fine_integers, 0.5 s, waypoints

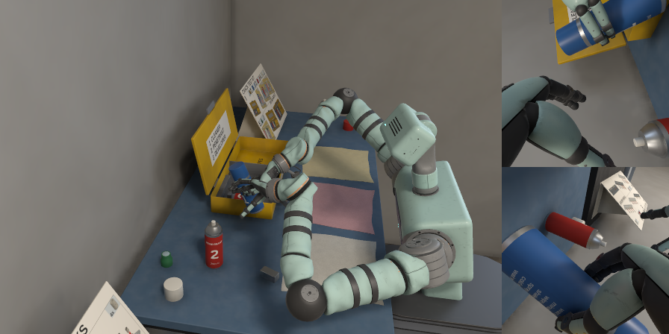R 596 -86 170, 85 -8 -52, 6 100 -5, 45, tips 14 8 105, 17 66 105, 4 66 105. L 591 79 222, 77 23 -60, -44 87 -23, 81, tips 13 10 103, 18 -89 104, 3 -89 105. Base. Camera 370 1142 946, 15 -86 -49, -98 -18 2
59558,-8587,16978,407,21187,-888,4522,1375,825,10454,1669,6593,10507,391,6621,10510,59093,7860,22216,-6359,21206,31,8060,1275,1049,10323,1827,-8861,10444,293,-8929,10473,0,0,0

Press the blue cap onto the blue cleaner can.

61371,-16138,16352,329,26462,1625,3087,1579,4333,9549,1729,4371,9943,420,5563,10263,59991,9399,20523,-1227,17617,39,8060,1283,1016,10357,1821,-8878,10463,299,-8915,10512,2,-8,-2
